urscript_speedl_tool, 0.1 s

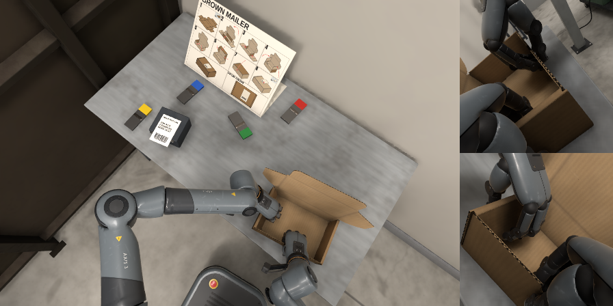R 201 975 -9, -4 99 -10, 30 11 95, 0, tips 17 40 123, 24 55 124, 6 52 124, -13 48 121. L 132 1000 103, 0 100 1, -88 0 47, 24, tips 17 -31 122, 26 -71 124, 6 -71 124, -15 -71 121. Base. Camera 1827, 1 95 31, 100 -1 0

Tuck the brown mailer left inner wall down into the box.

speedl(in_tool([0.000, 0.000, 0.000, 0.00, 0.00, 0.00]), a=5) # right
rq_move(254) # right
set_thumb([0.000, 0.000, 0.000]) # right
set_index([0.000, 0.000, 0.000]) # right
set_middle([0.000, 0.000, 0.000]) # right
set_ring([0.000, 0.000, 0.000]) # right
speedl(in_tool([0.006, 0.008, -0.007, 0.00, 0.00, 0.00]), a=5) # left
rq_move(232) # left
set_thumb([0.000, -0.012, -0.011]) # left
set_index([0.000, 0.012, -0.001]) # left
set_middle([0.000, 0.000, 0.000]) # left
set_ring([0.000, 0.000, 0.000]) # left
set_base([0.000, 0.000, 0.00])
